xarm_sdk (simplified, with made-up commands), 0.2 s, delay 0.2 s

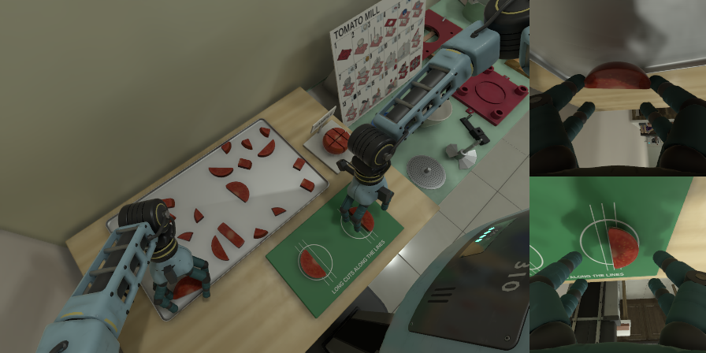R 232 -127 916, -39 2 -92, -8 -100 1, 77, tips 19 -47 131, 19 47 131, -19 46 131, -19 -46 131. L 362 316 897, -57 17 -80, -29 -96 0, 67, tips 18 41 131, 19 -42 131, -19 -36 131, -19 36 131. Base. Camera 247 207 1554, 31 -29 -90, -64 -76 2
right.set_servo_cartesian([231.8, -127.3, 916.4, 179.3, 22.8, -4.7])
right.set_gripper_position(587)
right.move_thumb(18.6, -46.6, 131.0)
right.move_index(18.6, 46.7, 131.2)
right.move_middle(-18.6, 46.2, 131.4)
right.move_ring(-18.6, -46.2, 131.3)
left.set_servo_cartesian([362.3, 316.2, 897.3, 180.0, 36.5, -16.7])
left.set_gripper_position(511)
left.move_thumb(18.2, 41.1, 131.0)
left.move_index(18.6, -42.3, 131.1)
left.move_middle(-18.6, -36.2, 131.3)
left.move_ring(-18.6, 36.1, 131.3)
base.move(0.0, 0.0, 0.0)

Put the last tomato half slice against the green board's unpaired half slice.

right.set_servo_cartesian([344.6, -65.7, 923.0, 179.5, 18.7, -31.8])
right.set_gripper_position(589)
right.move_thumb(18.6, -46.6, 130.9)
right.move_index(18.6, 47.2, 131.2)
right.move_middle(-18.6, 46.9, 131.3)
right.move_ring(-18.6, -46.9, 131.3)
left.set_servo_cartesian([322.1, 232.6, 920.4, 179.0, 31.3, -38.8])
left.set_gripper_position(395)
left.move_thumb(18.2, 37.7, 131.0)
left.move_index(18.6, -35.7, 131.1)
left.move_middle(-18.6, -35.3, 131.3)
left.move_ring(-18.6, 35.2, 131.3)
